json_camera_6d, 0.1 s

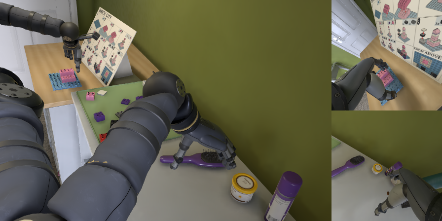R 76 113 637, -9 82 56, 96 -9 28, 96, tips 15 -12 123, 21 106 124, 4 106 125, -13 107 122, -28 104 102. L -402 -207 1304, -8 82 56, 25 56 -79, 73, tips 15 -3 124, 24 -91 125, 6 -91 125, -10 -41 65, -22 -40 59. Base. Camera 1492, 9 -83 -56
{"right": {"position": [0.076, 0.113, 0.637], "rotation": [-0.276, -0.560, 0.781, 0.957, -0.088, 0.275], "gripper": 0.096, "thumb": [0.015, -0.012, 0.123], "index": [0.021, 0.106, 0.124], "middle": [0.004, 0.106, 0.125], "ring": [-0.013, 0.107, 0.122], "little": [-0.028, 0.104, 0.102]}, "left": {"position": [-0.402, -0.207, 1.304], "rotation": [0.964, -0.077, 0.254, 0.252, 0.564, -0.787], "gripper": 0.073, "thumb": [0.015, -0.003, 0.124], "index": [0.024, -0.091, 0.125], "middle": [0.006, -0.091, 0.125], "ring": [-0.010, -0.041, 0.065], "little": [-0.022, -0.040, 0.059]}, "base": [0.000, 0.000, 0.000]}

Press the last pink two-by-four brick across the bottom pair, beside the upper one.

{"right": {"position": [0.076, 0.113, 0.637], "rotation": [-0.276, -0.560, 0.781, 0.957, -0.088, 0.275], "gripper": 0.096, "thumb": [0.015, -0.012, 0.123], "index": [0.021, 0.106, 0.124], "middle": [0.004, 0.106, 0.125], "ring": [-0.013, 0.107, 0.122], "little": [-0.028, 0.104, 0.102]}, "left": {"position": [-0.359, -0.195, 1.277], "rotation": [0.985, -0.018, 0.170, 0.150, 0.569, -0.809], "gripper": 0.074, "thumb": [0.015, -0.003, 0.124], "index": [0.024, -0.091, 0.125], "middle": [0.006, -0.092, 0.125], "ring": [-0.010, -0.040, 0.065], "little": [-0.022, -0.040, 0.059]}, "base": [0.000, 0.000, 0.000]}
